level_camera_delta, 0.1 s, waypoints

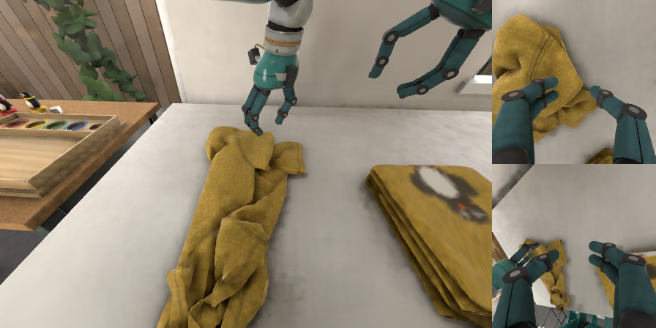R 270 93 338, -33 93 19, 85 37 -36, 44, tips 0 -31 146, 12 30 146, -12 30 147. L 52 194 357, -4 99 14, 85 -3 52, 47, tips 0 33 145, 12 -32 147, -12 -32 147. Base. Head 3 42. Camera 262, 0 67 74, 100 0 0

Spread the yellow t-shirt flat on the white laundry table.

R500499500500501500501i500501500m500500500 L502504502499500504499t500499501i500500500m500500500 B500500500
